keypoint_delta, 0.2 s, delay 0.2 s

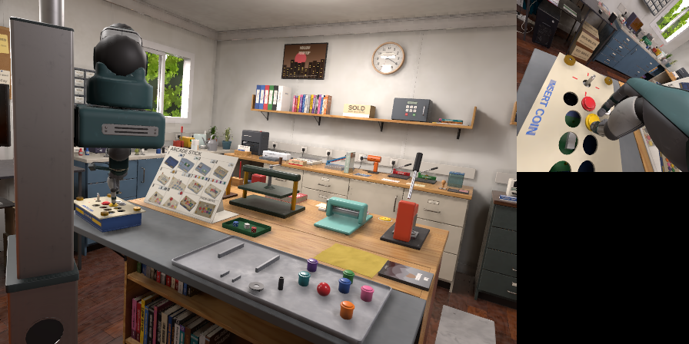R -522 367 1268, 0 100 0, -37 0 93, 5, tips 15 33 124, 15 62 125, 6 44 74. Base. Camera 452, 1 16 99, 100 -9 0

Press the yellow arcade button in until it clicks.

R501516500498499505501499496t500499500i500500500m500500500 B500500500
